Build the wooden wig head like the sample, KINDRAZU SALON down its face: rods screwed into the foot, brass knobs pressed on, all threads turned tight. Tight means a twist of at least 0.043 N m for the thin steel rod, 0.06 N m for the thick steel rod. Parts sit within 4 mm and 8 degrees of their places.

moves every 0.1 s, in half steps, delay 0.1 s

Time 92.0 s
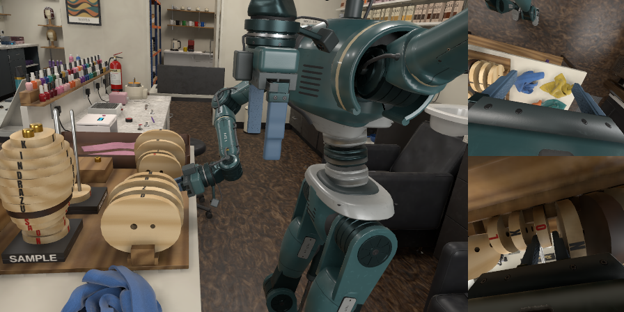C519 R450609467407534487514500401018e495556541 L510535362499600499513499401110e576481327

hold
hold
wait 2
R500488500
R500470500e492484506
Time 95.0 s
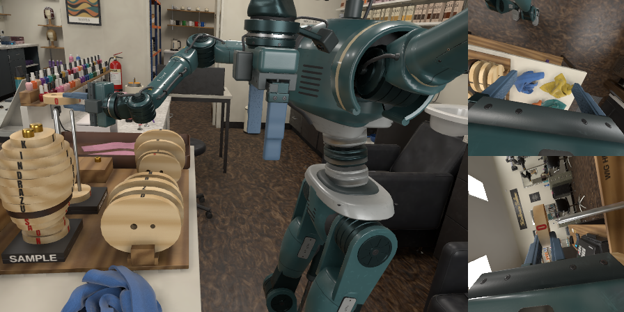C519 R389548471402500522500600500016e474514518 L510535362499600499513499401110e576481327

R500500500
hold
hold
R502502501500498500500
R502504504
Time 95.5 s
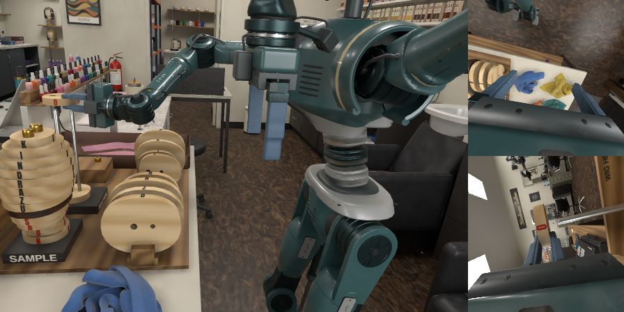C519 R389548471402500522500600500016e474514518 L510535362499600499513499401110e576481327

R502508504
R500510503
R500512500
R500512500
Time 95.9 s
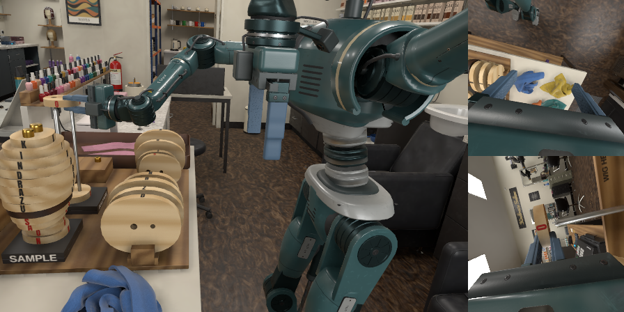C519 R389550472402500521500600500016e474515519 L510535362499600499513499401110e576481327

R500512500
R500512500
R500512500
R500510500
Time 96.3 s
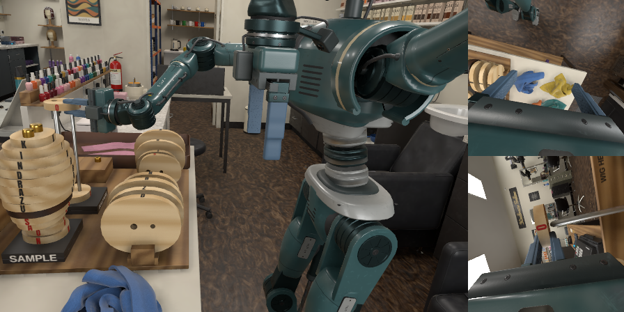C519 R389553471402500521500600500016e474516518 L510535362499600499513499401110e576481327

R501510498
R501510498
R500508500
R500504500
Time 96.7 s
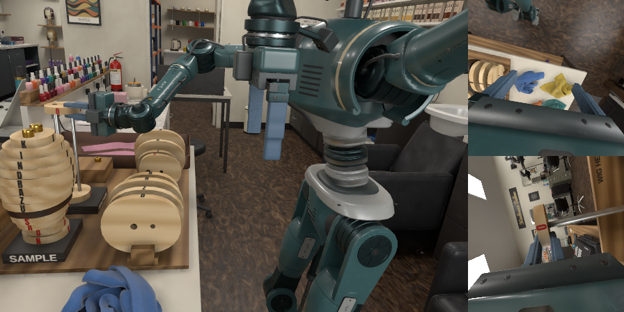C519 R389555471402500521500600500016e474518518 L510535362499600499513499401110e576481327

hold
hold
R500508500
R500518500500500500531
R500532500
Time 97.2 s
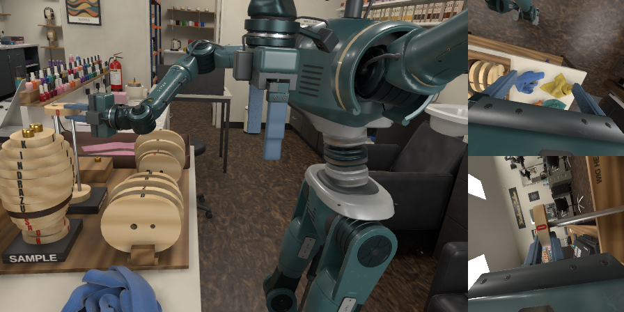C519 R389556471402500521500600500016e474519517 L510535362499600499513499401110e576481327

R500542500e502522488
R500558500e503532481
R500568500500500497500e504538477
R500580500497500485500e506536487
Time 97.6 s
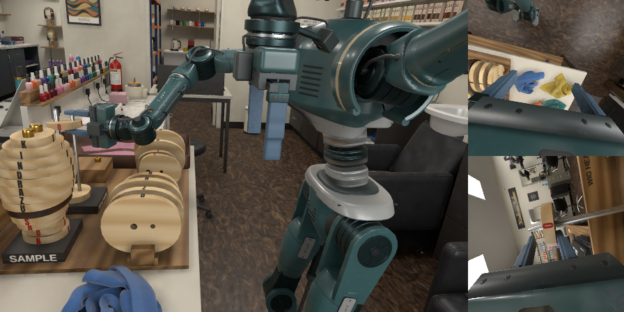C519 R389566471402501521501600500048e475525514 L510535362499600499513499401110e576481327

R499588502493500471500e505528494
R497594500490500460500e506522500
R497598500489500454500e505518497
R499598502490500450500e504518493
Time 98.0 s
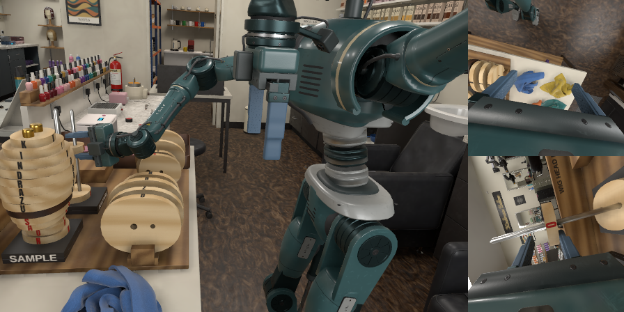C519 R388585472405523520523597495048e476531512 L510535362499600499513499401110e576481327

R500594500490498450500e503518490
R500586500489498448500
R500570500489500451500
R503548500491500458500
